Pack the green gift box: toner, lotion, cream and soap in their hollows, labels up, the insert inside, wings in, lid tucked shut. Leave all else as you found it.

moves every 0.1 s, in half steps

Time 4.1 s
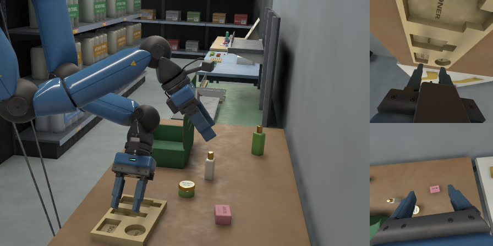C518 R520583494560580496496499400080e412562475 L469628474485579440597500476042e416567557

L493538471
L494534473
L494528477
L495516487
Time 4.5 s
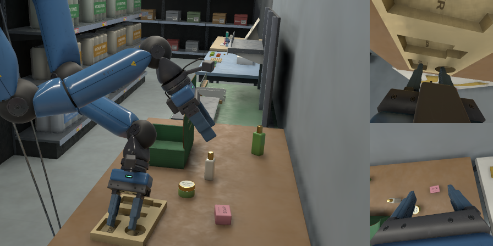C518 R520583494560580496496499400080e412562475 L468636468485579440597500476042e419566553

hold
L500500502
L500500502500500500474
hold
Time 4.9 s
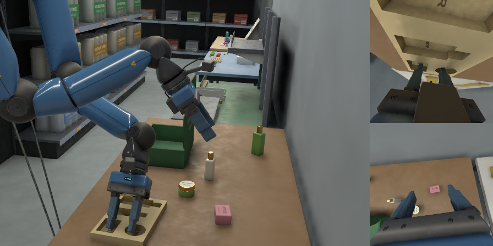C518 R520583494560580496496499400080e412562475 L468637468486579440597499476042e419566553

hold
hold
hold
hold
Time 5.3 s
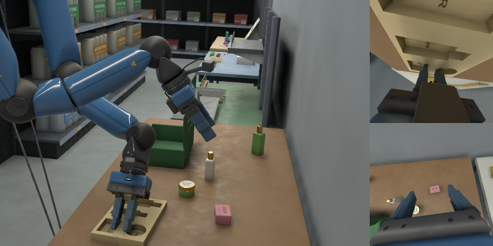C518 R520583494560580496496499400080e412562475 L468637468486579440597500476019e419566553

hold
hold
L498478504
L493456513500502500500
L481454532498512496500
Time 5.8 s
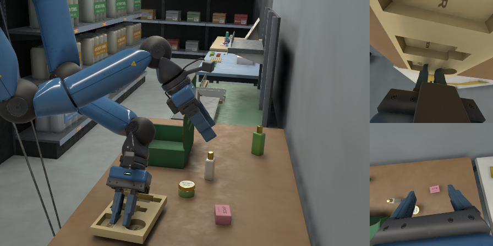C518 R520583494560580496496499400080e412562475 L467632469485579440597500476019e417567555

L467464555497524492500
L455476576497532490500
L449486592499538490500
L447494598501542490500
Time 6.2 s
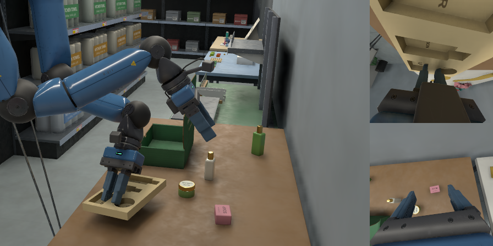C518 R520583494560580496496499400080e412562475 L458626485478579443589492455019e407569565

L449500600503546490500
L450506604507552491500
L454510606509558491500
L458512609511560489500
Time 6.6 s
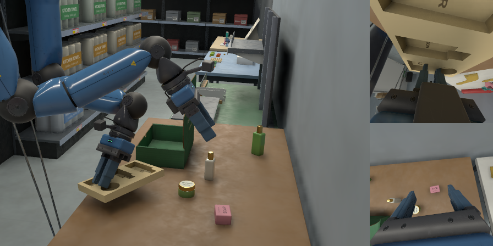C518 R520583494560580496496499400080e412562475 L448627508465583457565488425019e398570571

L462512611513564487500
L465510613513566485500
L471506616514566483500
L479500617516568481500
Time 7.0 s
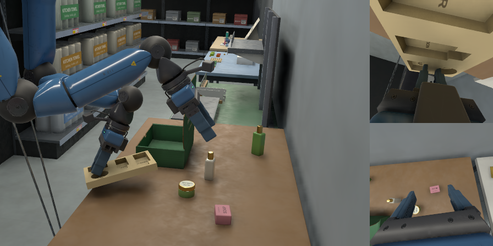C518 R520583494560580496496499400080e412562475 L441629533461591483521491403019e390569574

L487492615516570479500
L497484616516570481500
L507478615517572486500
L524470611519572490500
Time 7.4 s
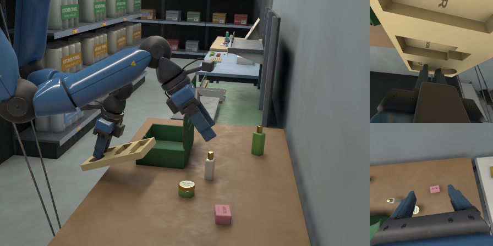C518 R520583494560580496496499400080e412562475 L440626558473596511468502405019e380567577

L536466606520570496500
L549466601522566502500
L559466596521562508500
L570470589521558514500
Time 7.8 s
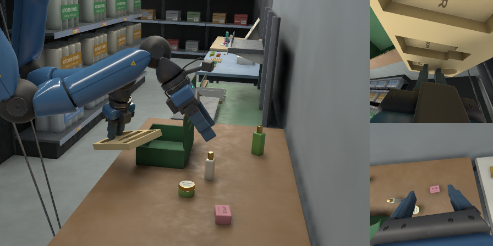C518 R520583494560580496496499400080e412562475 L450618580484592535427513433019e381568574

L577474583519554516500
L579478582515550515500
L583482580513548515500
L583488578513548515500
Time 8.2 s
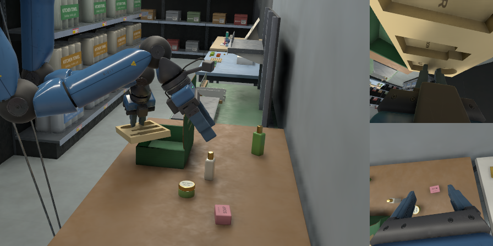C518 R520583494560580496496499400080e412562475 L467614598490586550406509466019e393569570

L583496578513548513500
L582506574511548509500
L578514565511548507500
L565518552510540505500
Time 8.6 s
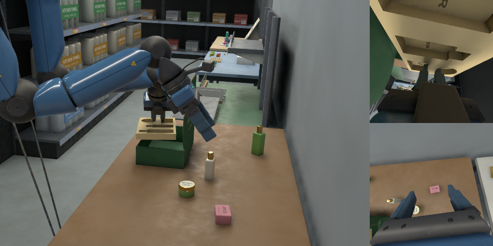C518 R520583494560580496496499400080e412562475 L484615613502581559400501501019e403570570

L551520537508530503500
L530512519504518500500
L511504507
hold
